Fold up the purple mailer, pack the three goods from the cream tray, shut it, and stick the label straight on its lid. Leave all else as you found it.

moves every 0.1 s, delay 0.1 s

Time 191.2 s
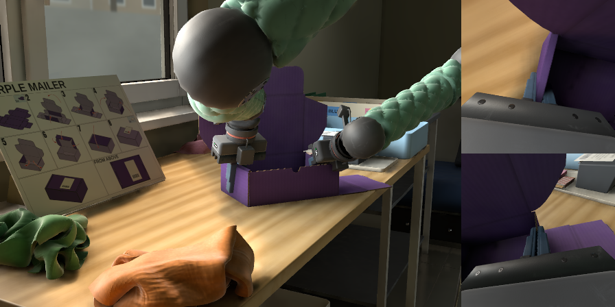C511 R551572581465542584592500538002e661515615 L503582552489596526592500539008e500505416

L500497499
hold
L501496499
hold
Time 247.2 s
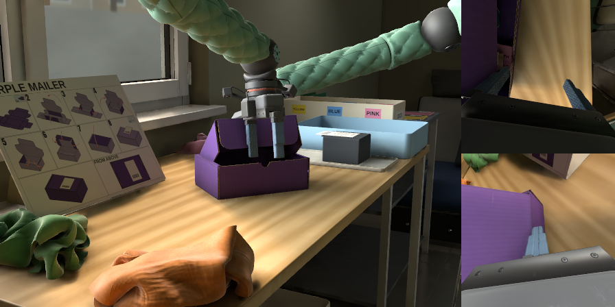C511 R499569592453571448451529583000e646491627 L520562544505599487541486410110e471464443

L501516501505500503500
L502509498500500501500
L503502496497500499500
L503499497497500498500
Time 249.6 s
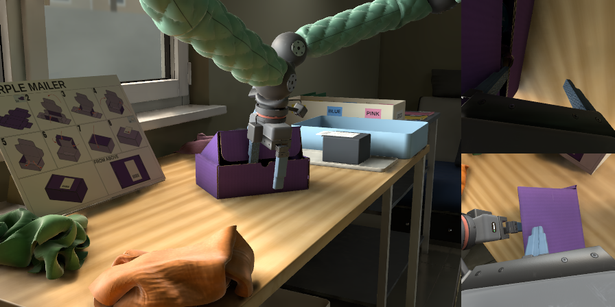C511 R513551569458584465456515588000e646465639 L520573545492598518540520410110e473465434

R504511495e493507494 L502497500505500502500
R503511496 L503489497
R503512496 L505479494
R503512496 L505473490
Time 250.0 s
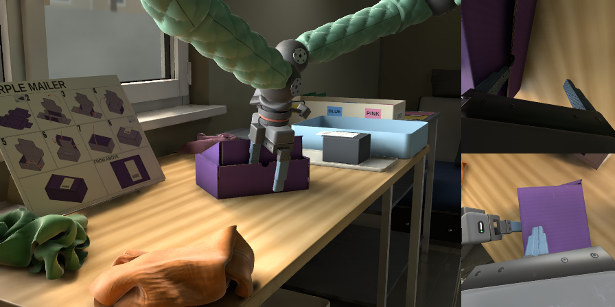C511 R514556568458584465456515588000e645467638 L520572544489597523539525412110e473465431

R503514496 L498467490500499499500
R503517496 L488463494499498498493
R503517497 L472466505496497497500
R503514498 L462471515495496496500
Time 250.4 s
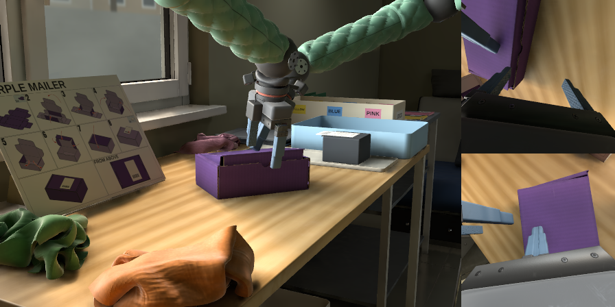C511 R515562566458584465456515588000e645471636 L517558541491597522541524412103e473457425

R502508499 L471482514496497496500
L490493506
L501498500
hold
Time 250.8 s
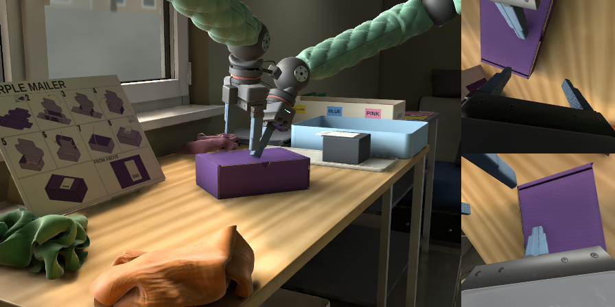C511 R515566566458584465456515588000e645473635 L507553546494598517545517413103e472452425

hold
hold
hold
R501501500 L483491516497498498495e495500516
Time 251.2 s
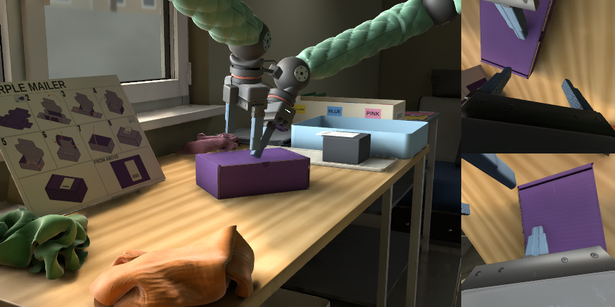C511 R515565566458584465456515588000e645473635 L507553545494598517545518413103e472452425

R501502500 L466483532494496495488
R501502501 L465482547492494493500
R502498501e496499498 L474486553491493492483
R506483503e499489504 L486491558491494491500
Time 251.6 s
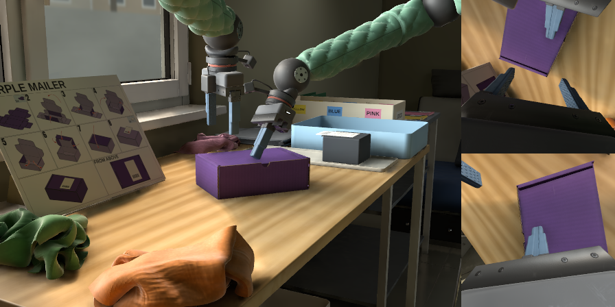C511 R515566566458584465456515588000e645474635 L495548560501600508552506415084e469454435

R513468506501500500500 L494493561491494492493
R530470514503501500500 L500495561491493492500
R547482521504501499500e533483521 L504495561491493492493
R556492526505501499500e541485522 L511496561491493492500
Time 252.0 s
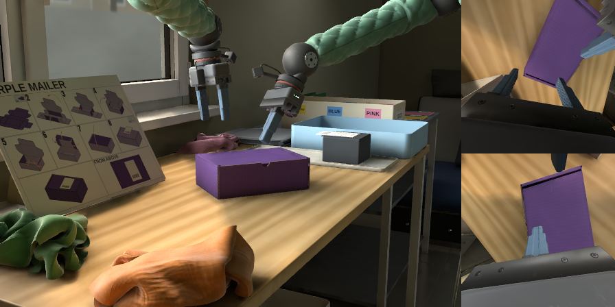C511 R523557571458585468457513589000e650467641 L492546586515599495559487420070e469463462

R556495527505500499500e542487519 L520498559491493492493
R555497526504500498500e543488517 L530500554491493492500
R555497526504501498500e544488515 L538500550491494492493
R556498526505501498500e547488514 L544500548491494492500
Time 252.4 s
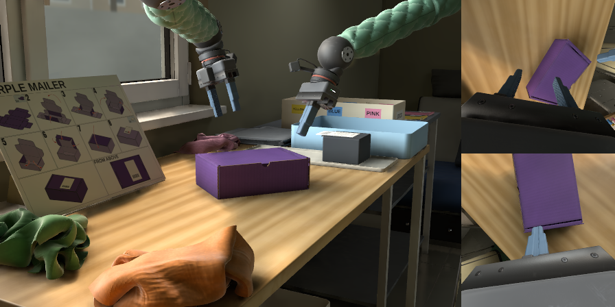C511 R546555582459588474458508590000e670460650 L502546610528594483564469430056e474470491

R555497526505501499500e546488511 L547500546492493492494
R551497525504500499500e543487509 L548501544492493492500
R547497523504500499500e540487507 L548501545492494492493
R537498517503500499500e531491504 L547500545492494492500
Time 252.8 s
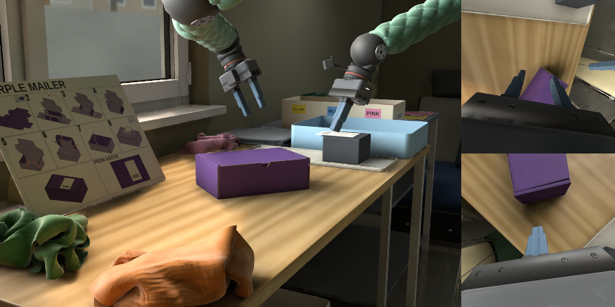C511 R568554593460590480459502591000e691454655 L521546630541587474565452441043e485476515

R526498512502501499500 L547500544492494492494
R513498506 L546501544492494493500
L547501544491494493493e554505562
L548502544492493492500e559503563
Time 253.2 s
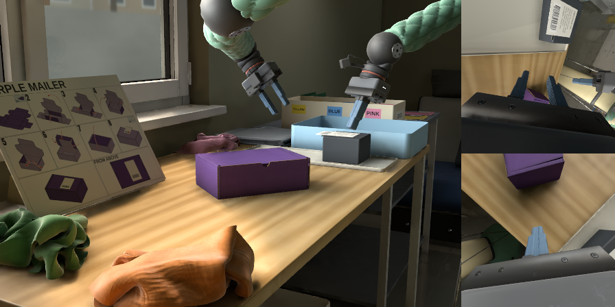C511 R578554598461590483460500592000e703452656 L540547649553578468563438454030e502481538

L546505541492494493500e565502559
L541514529494495494500e561505549
R501499498 L536522519496496496500
L522525505498498498500
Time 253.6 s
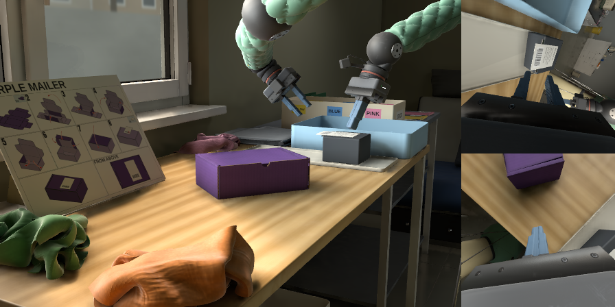C511 R578554598461590482460500591000e703452656 L559552665564568464560427467030e523483559

L511521497500499500497
L503512495
L501504496501500500500
hold
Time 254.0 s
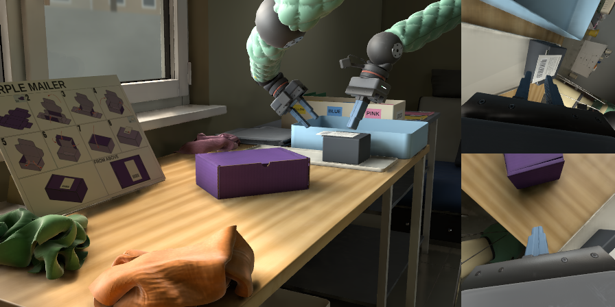C511 R578554598461590483460500591000e703452656 L564559666565567465559426468027e530487562

hold
hold
hold
hold
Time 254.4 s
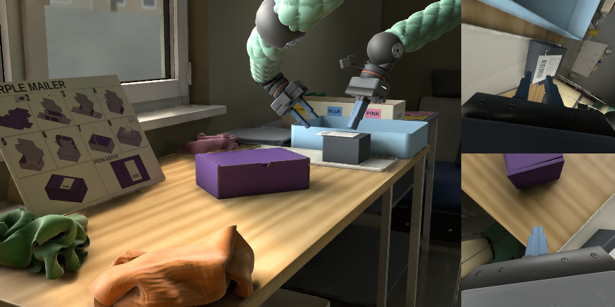C511 R578554598461590482460500592000e703452656 L564560666565567464559426468027e531487562

hold
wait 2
R499499497
R499500497
hold
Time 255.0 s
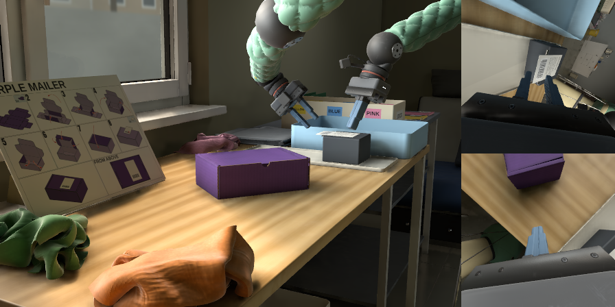C511 R577554598461590482460500591000e703452656 L564560666565567465559426468027e531487562

hold
hold
L508506493
L517514488
L518517486499501499500
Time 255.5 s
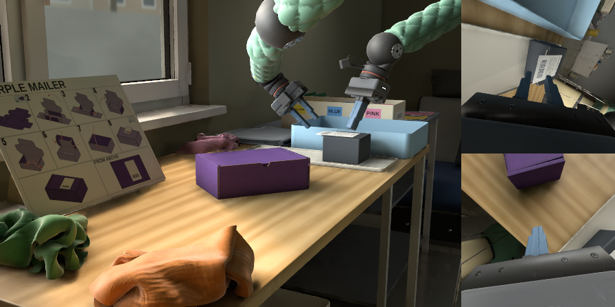C511 R577554598461590482460500591000e702452656 L565561665565568465559426468027e530488561

L513511490500501499481
L508502493500500500500
L504492495500500500474
L502488497
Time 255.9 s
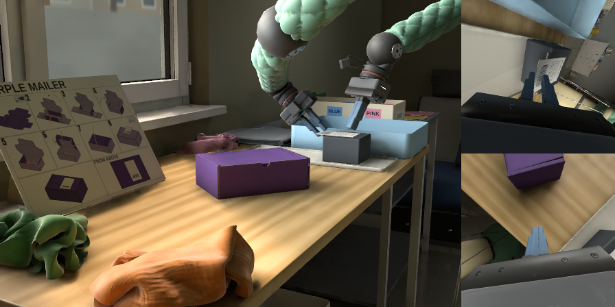C511 R577554598461590482460500591000e702452656 L571566661565567464559426468008e531493558

L501495497
L499499499
L497497500500499501500
L495485500498499496500e508492512
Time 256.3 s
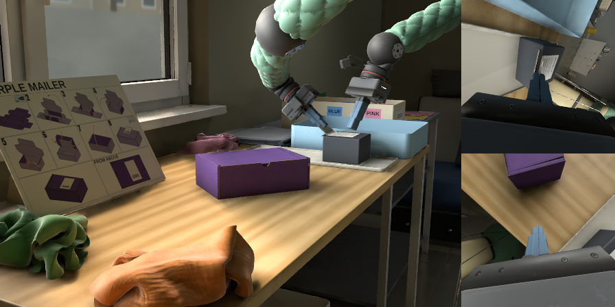C511 R578554598461590483460500592000e702452656 L572562660566566463557424468000e530492558

R499498498 L491471500496498491500e507490512
L485460492494491486500e492498495
L483461480494484484500e476514470
L479471468496477487500e466533442
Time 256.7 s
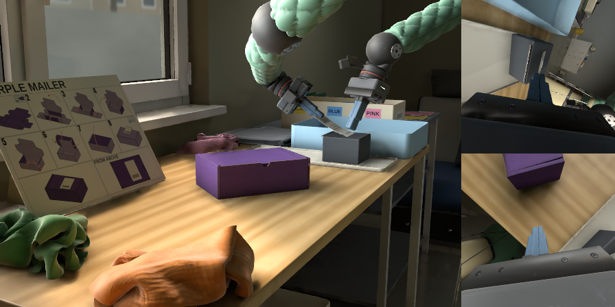C511 R577554598461590482460500591000e702452656 L569553660575555463549416476000e526491556

L480484463499474493500e465539427
L480493459500471496500
L480496458500469497500
L481499457501469498500
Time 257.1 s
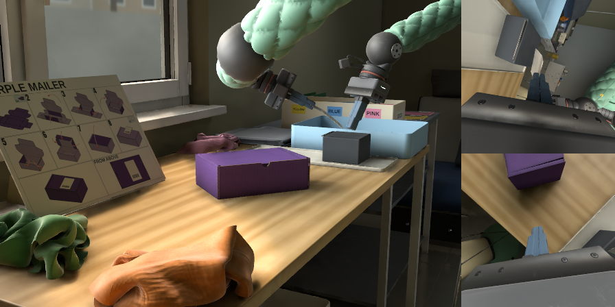C511 R577554598461590483460500592000e702452656 L560545646589544492544410495000e508505524

L481499458501469498500
L482500458501469498500
L481500458501469498500e485502417
L482500458501469498500
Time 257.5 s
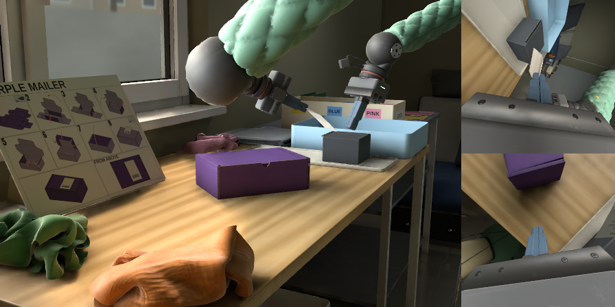C511 R577554598461590483460500592000e702452656 L552545629584543533541410513000e497512484

L481500459501469499500
L482500460501470499500
R501499500 L482501462501470499500
R494499501501500498500 L485501468501475499500
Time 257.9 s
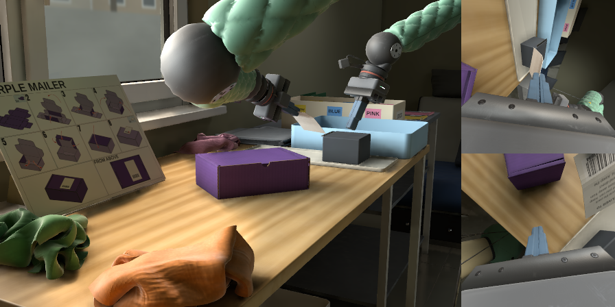C511 R577554597461590483460500592000e702452656 L543545611562541567530409528000e491506450

R485498503502500496500 L489499475501481499500
R479497503503500494500 L490500480501484499500e505498474
R478497503503500494500 L491500480501484499500e520515470
R477496503503500494500 L493500480501484500500e530527468
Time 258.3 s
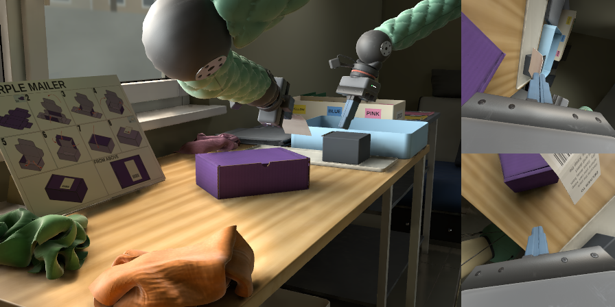C511 R571554599466593485460500592000e694450656 L537546600539540583519408535000e489499433

R476495504503500494500 L493499481501484500500e536532469
R475496503503501493500 L493499481500484500500e541535472
R473497504503501493500 L491500481500484500500e545535473
R468496505504500492500 L489501478501482500500e554537472
